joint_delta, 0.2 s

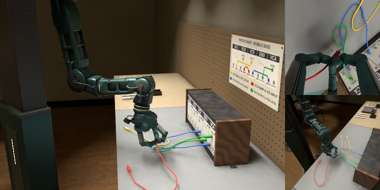R joints 61 2 93 -8 -103 -46, 284 -286 71, 48 -13 -87, 84 -23 50, 2, tips 0 -11 136, 5 3 134, -9 5 136. Torso joints 821. Base. Camera -483 -1096 576, 62 73 -27, 76 -65 -2

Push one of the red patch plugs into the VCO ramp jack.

R408439539563602710498t500507496i495497497m508495494 B500500500
